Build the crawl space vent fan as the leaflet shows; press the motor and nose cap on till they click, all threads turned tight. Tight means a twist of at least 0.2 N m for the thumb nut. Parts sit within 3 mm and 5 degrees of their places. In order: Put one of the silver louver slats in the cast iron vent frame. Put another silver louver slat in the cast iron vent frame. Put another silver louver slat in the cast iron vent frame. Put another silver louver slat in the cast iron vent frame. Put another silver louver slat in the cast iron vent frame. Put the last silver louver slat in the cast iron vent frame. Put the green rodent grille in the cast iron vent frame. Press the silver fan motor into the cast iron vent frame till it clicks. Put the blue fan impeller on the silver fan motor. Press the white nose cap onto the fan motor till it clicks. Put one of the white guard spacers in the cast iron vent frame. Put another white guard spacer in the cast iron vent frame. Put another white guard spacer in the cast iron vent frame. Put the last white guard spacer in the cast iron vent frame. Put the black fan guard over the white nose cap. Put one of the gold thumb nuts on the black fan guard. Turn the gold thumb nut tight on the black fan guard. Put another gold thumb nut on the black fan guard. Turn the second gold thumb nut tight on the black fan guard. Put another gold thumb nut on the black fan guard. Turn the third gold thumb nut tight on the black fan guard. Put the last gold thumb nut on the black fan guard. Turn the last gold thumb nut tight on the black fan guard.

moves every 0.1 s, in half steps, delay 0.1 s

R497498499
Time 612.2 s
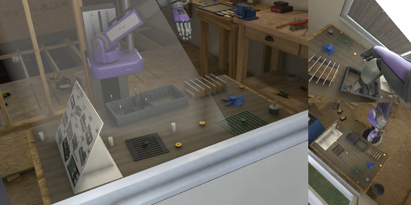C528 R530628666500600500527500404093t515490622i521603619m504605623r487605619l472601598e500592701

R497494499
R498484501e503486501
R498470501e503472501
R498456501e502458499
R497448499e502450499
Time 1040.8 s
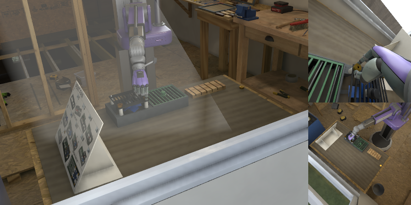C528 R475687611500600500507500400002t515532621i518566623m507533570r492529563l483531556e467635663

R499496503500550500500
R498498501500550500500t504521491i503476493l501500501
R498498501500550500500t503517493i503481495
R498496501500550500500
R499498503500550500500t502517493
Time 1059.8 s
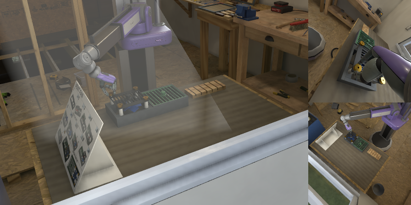C528 R430686625501600500596499527003t515531622i515566623m507533570r492528564l483531557e412634638

R500498500
R502498499
hold
hold
R502498504
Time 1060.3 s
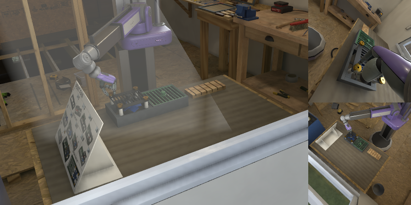C528 R430686625501600500596499527003t515531622i516566623m507533570r492528564l483531557e412634638

hold
hold
hold
R501498502501500502500
hold
hold
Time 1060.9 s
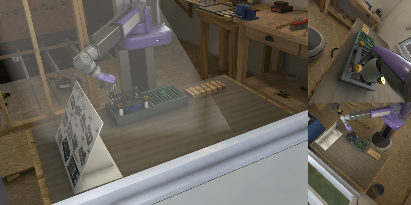C528 R431686625500600500596500526003t515531622i516566623m507533570r492528564l483531557e412634638

R500500500
hold
R501498502
hold
R501500502498524501500t502518494i502483496
R500500500499568503500t503519493
R498498501500600500500i502482496
R499498503497610499500t502519493
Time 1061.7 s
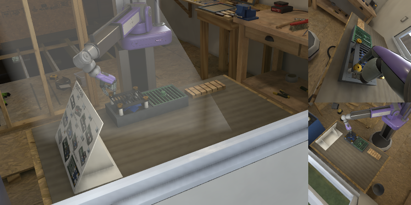C528 R430686625499600500600501504003t516531622i515566623m507533570r492528564l483531557e411634644

R499500503497612499500
R499500503498614501500
R498500501498588501500t500510497i501491498r500500499l501500500
R498498501496542500500t501500500i500501500r500500501l501500500
Rt501499500r499500500l500500501
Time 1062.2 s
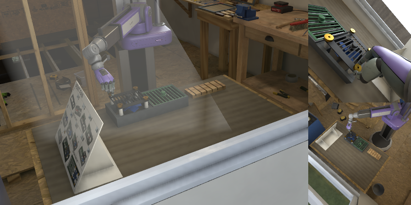C528 R430686625500600501559501419003t516531622i515565623m507533570r492528564l483531557e419634668

R500500500r499500500l500500501
Rt500499500i499500500r500500499
Ri500501500
Rt500495499i500505500m500500501r501500500
Rt499491499i500508500m500502505r499501506l500500502
Rt499492499i500506500m500501510l500501509
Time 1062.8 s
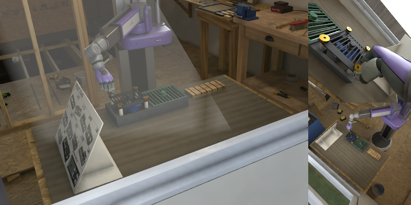C528 R430686625500600499555499417008t516527622i515568623m507533570r493528565l483531557e420634670

Rt499496500m499502512l500500507
Rm499501507r499502508l500501506
Rm499502505
R497496508m500501503r500502504l500500502
R493496517501500502500m500501503r500501502l500501506
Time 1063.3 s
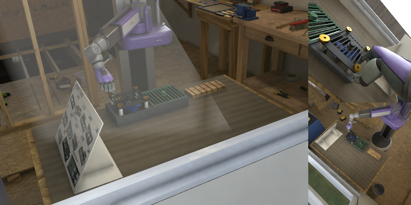C528 R430686625500600499555499417019t515520622i515574623m506535582r491530575l483531565e420634670

R488496517501496502500m500501503
R480496505500490500500r500500501
R475498499500484500500m500501502
R472498498500482500500i500495500
R475498503500482500500i500494500m500500501
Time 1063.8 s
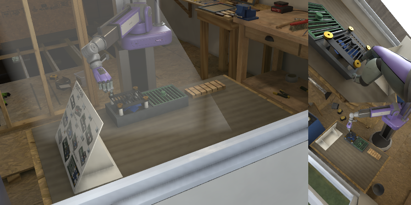C528 R426685627499600499561500421022t515521622i515578623m506536586r491531578l482532570e416633670

R477498513500482500500i500493500
R485500519502482499500i500494500
R494500520502482499500i501494500
R501500521500482500500
R508498521500482500500i501497500
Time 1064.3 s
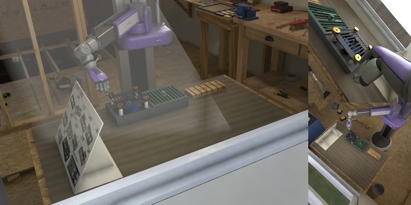C528 R421685629500600500573500432019t515521622i514573623m506536587r491531578l482532570e409633669

R512498516500482500500
R514500511500482500500i500503500
R516500506502482499500i500504500
R520498499502484499500
R521498492500482500500i500507500
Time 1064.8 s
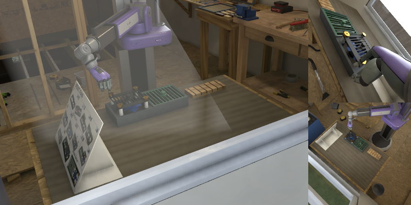C528 R424686633500600500584500445016t515521622i516568623m506536587r491531578l482532570e409634668

R515500484500482500500i499507500
R509500478500484500500i499508500
R503498474500484500500i498509500
R498500472500484500500i497508500
R492500475500484500500i497503500
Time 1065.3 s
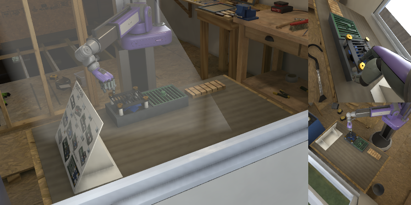C528 R428685629500600500592500460020t515521622i517576623m506536587r491531578l482532570e410634660

R490500478500482500500i498499500
R488498479500482500500i499497500
R483498484500484500500i500495500
R479498488500484500500i500494500
R477498498500484500500
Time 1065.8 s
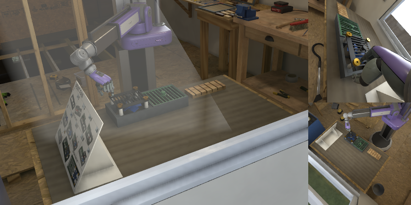C528 R425686623500600500597500475022t515521622i514579623m506536587r491531578l482532570e406634650

R478498506500482500500i501495500
R483498515500482500500i501494500
R490498520500482500500i501493500
R496498524501482502500i501494500
R502498523501480502500
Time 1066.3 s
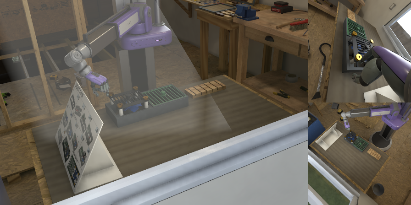C528 R420686624500600500600500491018t515521622i514572623m506536587r491531578l482532570e402634646

R509500518500480500500i501502500
R513500514500482500500i500503500
R517498512500482500500i500504500
R520498506500482500500i499507501
R523498498500484500500i499508501
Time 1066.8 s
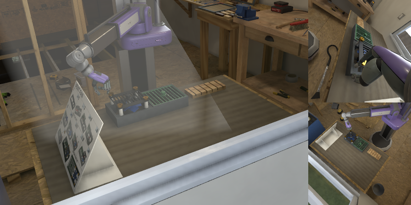C528 R422686628499600499600501508016t515521622i516568622m506536587r491531578l482532570e404634646

R522498490500484500500i499509501
R520498482500482500500i498510500
R516500477500482500500i498508500
R507500483500488500500
R502498490
